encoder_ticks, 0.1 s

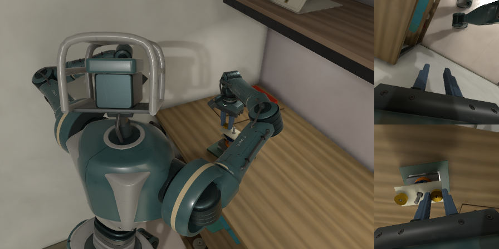R joints 102 3 -108 61 -70 81 59, 543 3 140, 0 0 -100, 8 100 0, 26. L joints 91 79 -70 126 103 -107 -52, 330 330 221, 0 0 -100, -99 17 0, 32. Torso joints 372. Base. Camera -341 -491 930, 62 49 -62, 62 -78 1
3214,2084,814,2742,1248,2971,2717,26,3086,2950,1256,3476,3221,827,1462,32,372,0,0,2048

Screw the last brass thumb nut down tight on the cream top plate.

3234,2081,777,2751,1281,2945,3026,16,3086,2950,1256,3477,3221,828,1462,32,373,0,0,2048
